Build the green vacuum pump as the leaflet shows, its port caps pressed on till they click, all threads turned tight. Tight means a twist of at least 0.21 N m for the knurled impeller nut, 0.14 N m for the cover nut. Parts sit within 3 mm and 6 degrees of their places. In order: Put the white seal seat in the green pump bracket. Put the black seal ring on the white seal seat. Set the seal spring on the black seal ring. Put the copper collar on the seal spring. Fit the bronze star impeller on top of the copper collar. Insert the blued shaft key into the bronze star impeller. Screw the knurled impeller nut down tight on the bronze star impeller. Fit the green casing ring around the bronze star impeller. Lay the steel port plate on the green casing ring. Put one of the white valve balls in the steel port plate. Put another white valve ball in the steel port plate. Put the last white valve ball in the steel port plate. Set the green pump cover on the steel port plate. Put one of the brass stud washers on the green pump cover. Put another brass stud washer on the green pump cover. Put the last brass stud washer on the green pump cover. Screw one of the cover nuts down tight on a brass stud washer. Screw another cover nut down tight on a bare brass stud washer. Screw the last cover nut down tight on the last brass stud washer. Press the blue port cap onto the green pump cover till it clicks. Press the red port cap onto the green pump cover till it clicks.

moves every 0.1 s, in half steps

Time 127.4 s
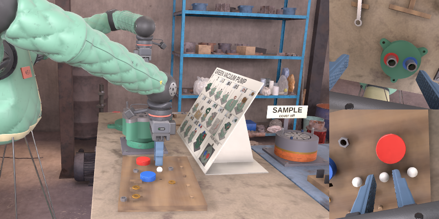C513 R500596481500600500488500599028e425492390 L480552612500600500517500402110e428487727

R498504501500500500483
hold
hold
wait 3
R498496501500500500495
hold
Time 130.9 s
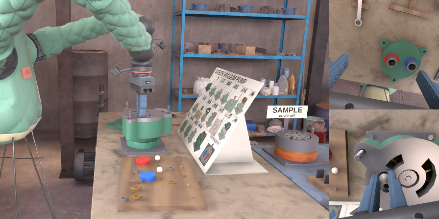C513 R484571523501600500459501591014e443468413 L480552612500600500517500402110e428487727

hold
hold
R498498501
hold
R498498501500500500510
hold
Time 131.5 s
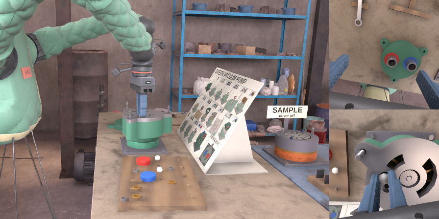C513 R485571522500600500459500591023e443468413 L480552612500600500517500402110e428487727

hold
hold
R498480501
R499452498
R502436487
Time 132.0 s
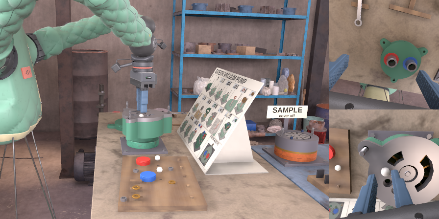C513 R485565522500600500459500591024e441466413 L481553612500600500517500402110e428487727

R508438469e471506471
R515456444500498500504
R523476414
R530496396500498500500
R532510389500496500500e451564437
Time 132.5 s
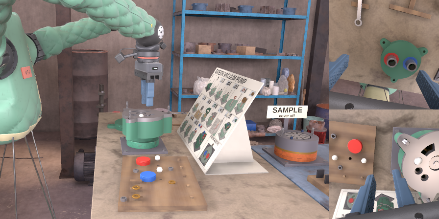C513 R491558503500600500458500591028e428473399 L480552612500600500517500402110e428487727

R530526394e460568447
R528544400e466564456
R524562410498498501500e475560465
R523574421e484554473
R521584427e490550480
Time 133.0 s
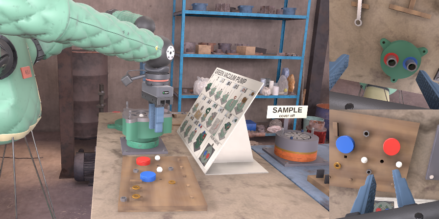C513 R498573479500600501456499590028e417490387 L480552612500600500517500402110e428487727

R519586434499498498500e494544485
R514578446e502534493
R509560466e508520498
R504538484e516508506
R499516496
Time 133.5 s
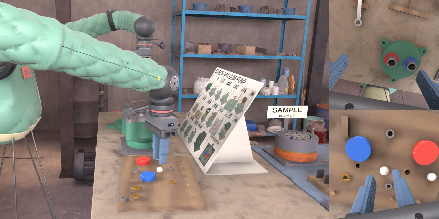C513 R501590469500600501455500589028e415499383 L480552612500600500517500402110e428488727

R498500501
hold
hold
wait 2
R497496503
hold
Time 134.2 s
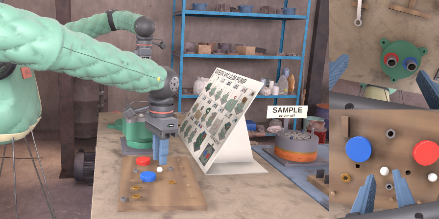C513 R501590469500600500455500589028e415499383 L480552612500600500517500402110e428487727

hold
hold
R498508501498498501500
R498522501
R499528502
R499524502
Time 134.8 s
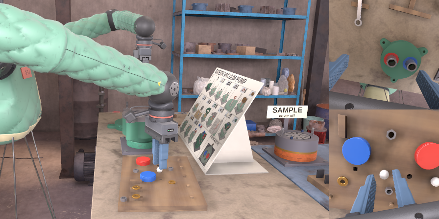C513 R501594469500600500455500589028e417499384 L480552612500600500517500402110e428487727

R496512501
R496504501500500500483
hold
R498496501
hold
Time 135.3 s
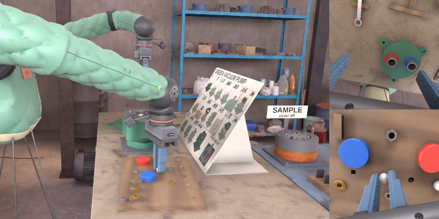C513 R501596469500600500455500589014e417499384 L480552612500600500517500402110e428487727

hold
R498496501500500500495
R498492501
R499464502
R497434505e496488501
R493406519e497478503
